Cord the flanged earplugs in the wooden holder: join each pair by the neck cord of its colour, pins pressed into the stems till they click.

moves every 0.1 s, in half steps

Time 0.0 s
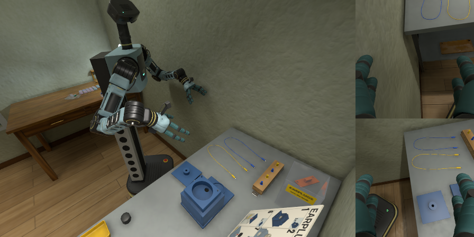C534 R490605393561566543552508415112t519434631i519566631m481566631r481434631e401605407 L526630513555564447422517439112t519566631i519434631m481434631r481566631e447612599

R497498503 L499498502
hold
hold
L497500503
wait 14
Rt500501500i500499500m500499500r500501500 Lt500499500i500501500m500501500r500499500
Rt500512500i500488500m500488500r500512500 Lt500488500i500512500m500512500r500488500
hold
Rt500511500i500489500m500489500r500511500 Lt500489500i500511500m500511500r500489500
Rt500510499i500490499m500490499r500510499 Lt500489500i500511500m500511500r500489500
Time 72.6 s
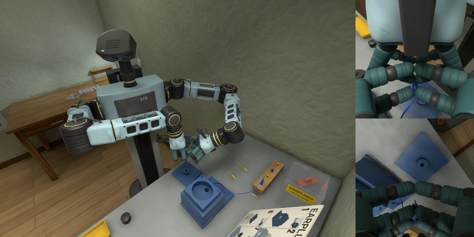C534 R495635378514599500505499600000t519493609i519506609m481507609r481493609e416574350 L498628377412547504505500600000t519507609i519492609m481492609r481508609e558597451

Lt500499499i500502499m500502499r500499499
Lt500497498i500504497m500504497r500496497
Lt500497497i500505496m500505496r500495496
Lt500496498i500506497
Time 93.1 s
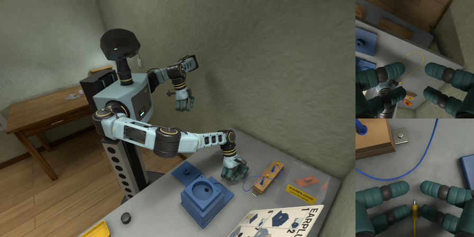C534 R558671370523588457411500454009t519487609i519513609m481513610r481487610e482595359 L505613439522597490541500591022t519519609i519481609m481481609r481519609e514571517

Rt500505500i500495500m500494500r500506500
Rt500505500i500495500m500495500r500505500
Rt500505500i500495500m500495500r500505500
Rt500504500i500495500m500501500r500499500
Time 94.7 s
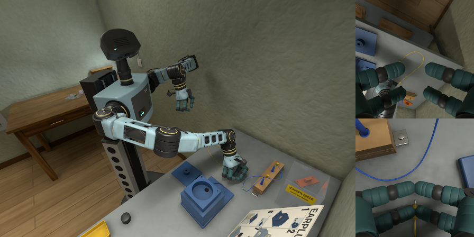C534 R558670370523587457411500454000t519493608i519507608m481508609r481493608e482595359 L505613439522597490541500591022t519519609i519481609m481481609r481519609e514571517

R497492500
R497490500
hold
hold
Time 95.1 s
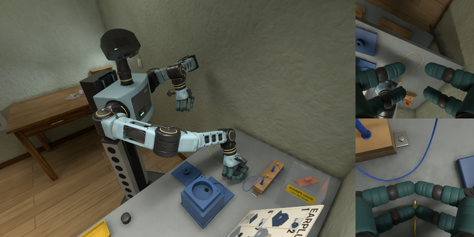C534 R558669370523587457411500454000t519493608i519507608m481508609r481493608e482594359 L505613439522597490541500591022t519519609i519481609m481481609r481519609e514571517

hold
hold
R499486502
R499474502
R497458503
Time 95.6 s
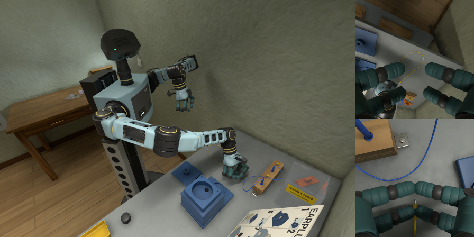C534 R558668370523587457411500454000t519493608i519507608m481508609r481493608e482593358 L505613439522597490541500591022t519519609i519481609m481481609r481519609e514571517

R495442503
R492426509499498502500
R489412517497496500500
R486396527494490498500
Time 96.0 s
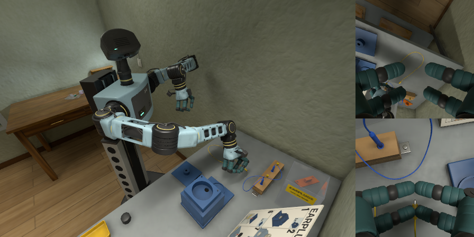C534 R557657371523587457412500453000t519493608i519507608m481508609r481493608e481588356 L505613439522597490541500591022t519519609i519481609m481481609r481519609e514571517

R484382536489484494500
R483374540486480492500
R480372541483478492500
R481370539483478492500
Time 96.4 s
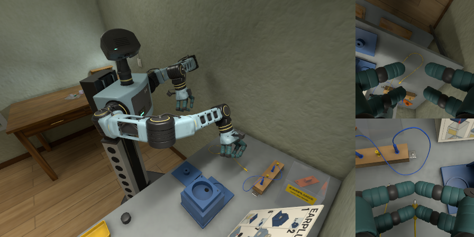C534 R555638377531583454417501444000t519493608i519507608m481508609r481493608e479578354 L505613439522597490541500591022t519519609i519481609m481481609r481519609e514571517

R483368537485478490500
R486366533485478490500
R489364530486476489500
R491364524486476489500
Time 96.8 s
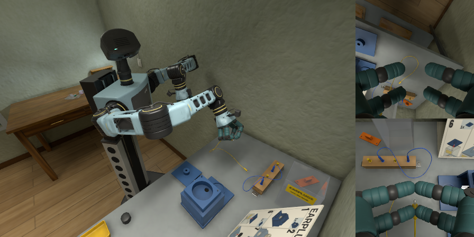C534 R553616382542577452425500434000t519493608i519507608m481508609r481493608e477567354 L505613439522597490541500591022t519519609i519481609m481481609r481519609e514571517

R494364521486476489500
R495364516487478487500
R497364513487478487500e472444503
R497364510487478487500
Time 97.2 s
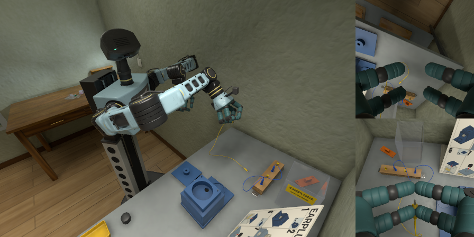C534 R553595385553571453434500425000t519493608i519507608m481508609r481493608e472558354 L505613439522597490541500591022t519519609i519481609m481481609r481519609e514571517

R497362510489476486500
R498362509489476486500
R498362509490476484500
R498364509491476485500
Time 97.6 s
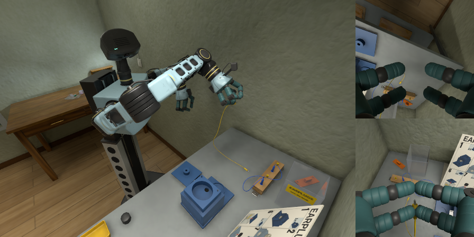C534 R553572387564564457445500417000t519493608i519507608m481508609r481493608e468551354 L505613439522597490541500591022t519519609i519481609m481481609r481519609e514571517

R497364510491476485500
R497364510490476484500
R497364510491476482500
R497364510491476482500
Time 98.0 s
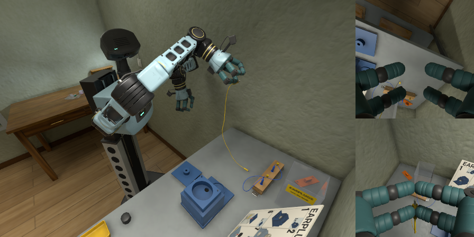C534 R553551388574556463456500410000t519493608i519507608m481508609r481493608e464545355 L505613439522597490541500591022t519519609i519481609m481481609r481519609e514571517

R497366510494476482500 L498500499
R497374507494478482500 L503508493500504500500
R497384507495480483500 L511518483500508500500
R495402506496484486500 L520530472500516500500
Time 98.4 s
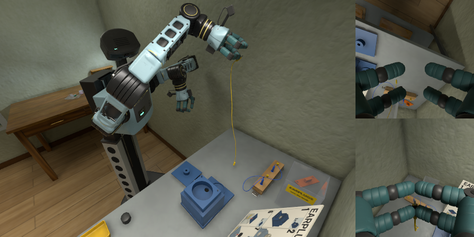C534 R553530390583548472468500405000t519493608i519507608m481508609r481493608e461541358 L505614438521597490543500590022t519519609i519481609m481481609r481519609e514571516

R496418505496486489500 L529540461498524499500
R496438505498490490500 L535550454498534499500
R497452503496492492500 L540558447498540499500
R497470503 L545564441498544499500
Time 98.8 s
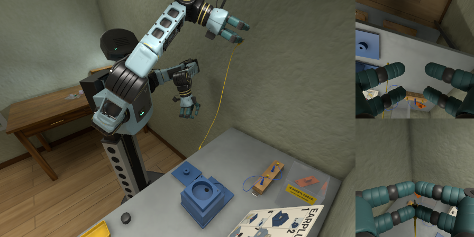C534 R553518391587544477474500403000t519493608i519507608m481508609r481493608e460538361 L511621431519597487557500582022t519519609i519481609m481481609r481519609e516576512

L547566438498544499500
L545564438498538499500
L541560443498530499500
L532550454
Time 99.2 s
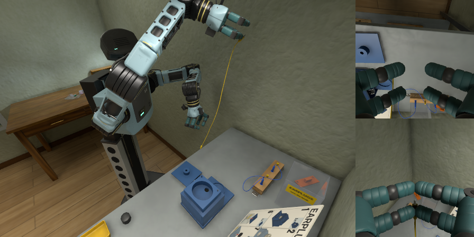C534 R554517391588542477475499403000t519493608i519507608m481508609r481493608e460538361 L518632421515597483573500568022t519519609i519481609m481481609r481519609e517582506

L523538465
L513522477
hold
L501504496
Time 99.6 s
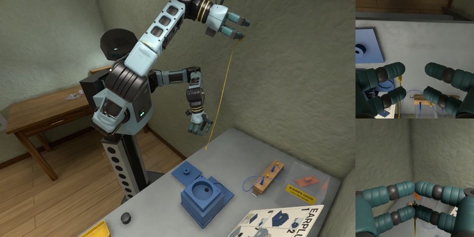C534 R553517391588542477475499403000t519493608i519507608m481508609r481493608e460538361 L522637416515597482576500565022t519519609i519481609m481481609r481519609e518585502

hold
hold
hold
hold
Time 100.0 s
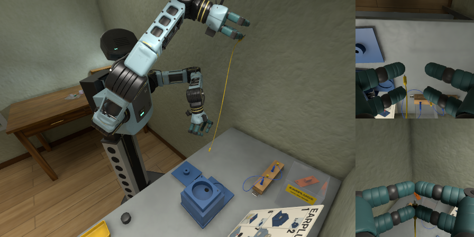C534 R553517391588542477475499403000t519493608i519507608m481508609r481493608e460538361 L522637416515597482576500565022t519519609i519481609m481481609r481519609e518585502

hold
hold
hold
hold
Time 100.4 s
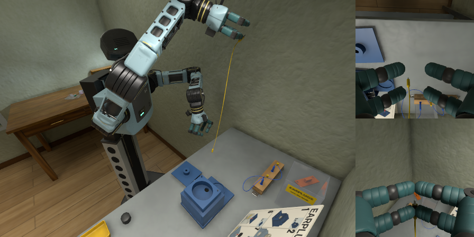C534 R553517391588542477475499403000t519493608i519507608m481508609r481493608e460538361 L522637416515597482576500565022t519519609i519481609m481481609r481519609e518585502

hold
hold
hold
hold
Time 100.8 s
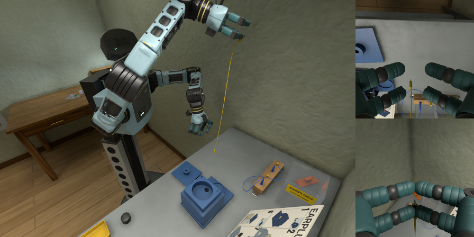C534 R554517391588542477475499403000t519493608i519507608m481508609r481493608e460538361 L522637416515597482576500565022t519519609i519481609m481481609r481519609e518585502

hold
hold
hold
hold
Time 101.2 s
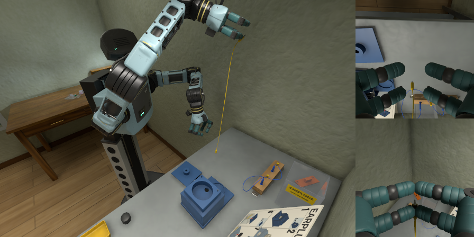C534 R554517391588542477475499403000t519493608i519507608m481508609r481493608e460538361 L522637416515597482576500565022t519519609i519481609m481481609r481519609e518585502

hold
hold
hold
hold
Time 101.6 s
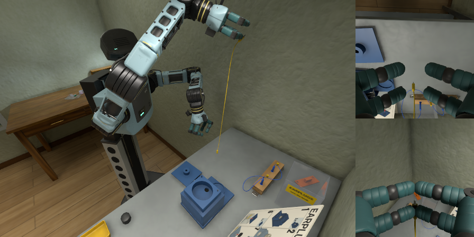C534 R554517391588542477475499403000t519493608i519507608m481508609r481493608e460538361 L522637416515597482576500565022t519519609i519481609m481481609r481519609e518585502

hold
hold
hold
hold
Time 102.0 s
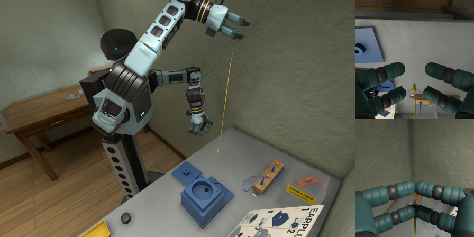C534 R554517391588542477475499403000t519493608i519507608m481508609r481493608e460538361 L522637416515597482576500565022t519519609i519481609m481481609r481519609e518585502

hold
hold
hold
hold
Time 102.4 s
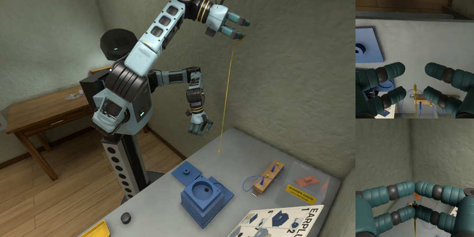C534 R554517391588542477475499403000t519493608i519507608m481508609r481493608e460538361 L522637416515597482576500565022t519519609i519481609m481481609r481519609e518585502

hold
hold
hold
hold
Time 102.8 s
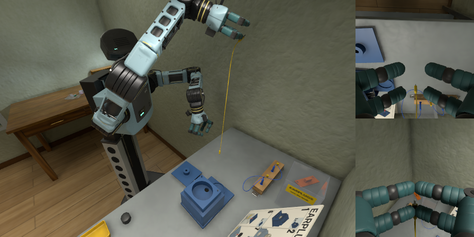C534 R554517391588542477475499403000t519493608i519507608m481508609r481493608e460538361 L522637416515597482576500565022t519519609i519481609m481481609r481519609e518585502

hold
hold
hold
hold
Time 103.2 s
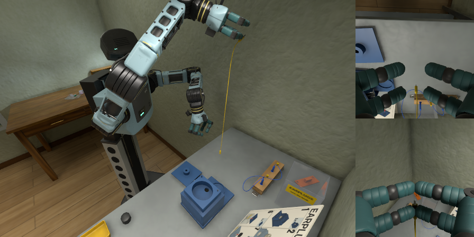C534 R554517391588542477475499403000t519493608i519507608m481508609r481493608e460538361 L522637416515597482576500565022t519519609i519481609m481481609r481519609e518585502

hold
hold
hold
hold
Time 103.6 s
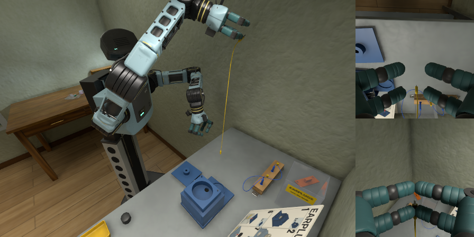C534 R554517391588542477475499403000t519493608i519507608m481508609r481493608e460538361 L522637416515597482576500565022t519519609i519481609m481481609r481519609e518585502

L508506491
L519516479498500499500
L533530465
L546540452e500516456
